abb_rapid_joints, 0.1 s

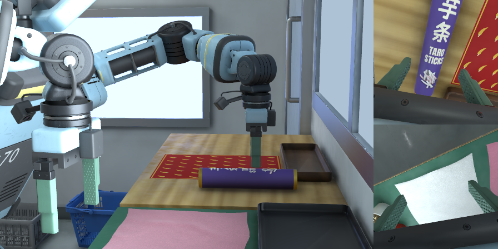R joints 11 124 26 116 118 -76 37, 439 -362 137, 0 0 -100, 0 100 0, 110. L joints -31 143 60 86 111 -78 53, 589 256 75, -1 1 -100, -20 98 1, 85. Torso joints 300. Base. Camera 813 -1035 391, -29 94 -18, 96 29 -1
T_ROB_R: MoveAbsJ [11.2,123.7,25.8,116.1,117.9,-76.2,36.9], vmax, fine, tool0;
T_ROB_R: g_MoveTo 110.0;
T_ROB_L: MoveAbsJ [-31.2,143.1,59.5,85.6,110.9,-78.3,52.8], vmax, fine, tool0;
T_ROB_L: g_MoveTo 85.0;
Set_torso [300.2];
Set_base [0.0,0.0,0.0];

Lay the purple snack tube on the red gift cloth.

T_ROB_R: MoveAbsJ [11.1,123.7,25.8,116.1,117.8,-76.2,36.9], vmax, fine, tool0;
T_ROB_L: MoveAbsJ [-33.6,142.3,58.4,89.6,108.5,-73.9,54.5], vmax, fine, tool0;
Set_base [0.0,0.1,0.0];
